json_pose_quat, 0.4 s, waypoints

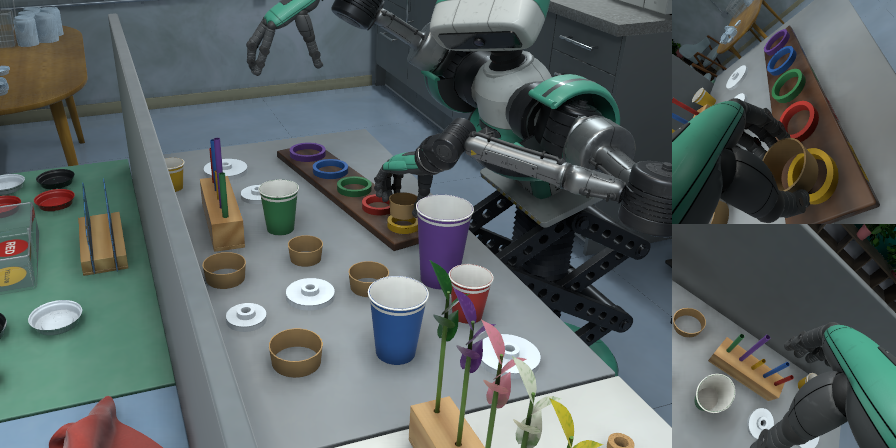R 585 0 1109, 0 0 -100, 100 0 0, 96, tips 15 -12 123, 21 106 124, 4 106 125, -13 107 122, -28 104 102. L 391 125 856, 6 -16 -99, -26 95 -17, 53, tips 16 -13 125, 21 -80 126, 4 -80 125, -12 -75 122, -27 -77 110. Base. Camera 922 1284 1495, -28 -83 -48, -95 32 0
{"right": {"position": [0.585, 0.000, 1.109], "rotation": [0.000, -0.707, -0.707, 0.000], "gripper": 0.096, "thumb": [0.015, -0.012, 0.123], "index": [0.021, 0.106, 0.124], "middle": [0.004, 0.106, 0.125], "ring": [-0.013, 0.107, 0.122], "little": [-0.028, 0.104, 0.102]}, "left": {"position": [0.391, 0.125, 0.856], "rotation": [0.020, -0.133, 0.988, -0.081], "gripper": 0.053, "thumb": [0.016, -0.013, 0.125], "index": [0.021, -0.080, 0.126], "middle": [0.004, -0.080, 0.125], "ring": [-0.012, -0.075, 0.122], "little": [-0.027, -0.077, 0.110]}, "base": [0.000, 0.000, 0.000]}

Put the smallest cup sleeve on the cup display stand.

{"left": {"position": [0.388, 0.122, 0.850], "rotation": [0.015, -0.130, 0.988, -0.078], "gripper": 0.038, "thumb": [0.015, -0.016, 0.125], "index": [0.021, -0.078, 0.125], "middle": [0.004, -0.079, 0.125], "little": [-0.027, -0.078, 0.110]}}
